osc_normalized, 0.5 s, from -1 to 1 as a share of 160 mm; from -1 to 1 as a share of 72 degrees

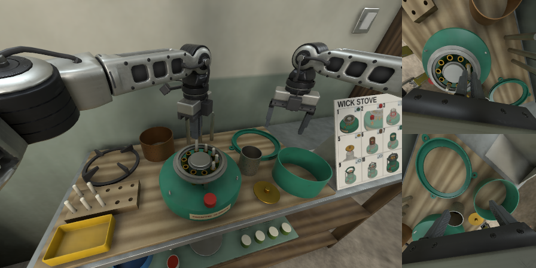R 502 -356 183, 0 0 -100, -59 -81 0, 90. L 510 -64 183, 0 0 -100, 80 -60 0, 9. Base. Camera 127 -14 453, 81 -14 -58, -17 -99 0

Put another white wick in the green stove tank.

[0.000, 0.000, 0.000, 0.000, 0.000, 0.000, -0.64, 0.002, 0.001, -0.254, 0.000, 0.000, 0.000, 0.89, 0.000, 0.000, 0.000]
